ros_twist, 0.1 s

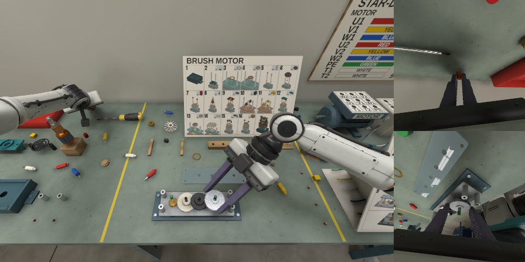R 321 -51 61, -32 55 -77, -87 -50 0, 54. L 754 489 25, 63 37 -68, -50 86 0, 12. Base. Head 0 48. Camera 149 0 529, 67 0 -74, 0 -100 0

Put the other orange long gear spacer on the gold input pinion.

right_twist: {linear: {x: 0.000, y: 0.000, z: 0.000}, angular: {x: 0.00, y: 0.00, z: 0.00}}
right_gripper: {position: 0.069}
left_twist: {linear: {x: 0.000, y: 0.000, z: 0.000}, angular: {x: 0.00, y: 0.00, z: 0.00}}
left_gripper: {position: 0.001}
cmd_vel: {linear: {x: 0.000, y: 0.000}, angular: {z: 0.00}}
head: {pan: 0.00, tilt: 0.00}
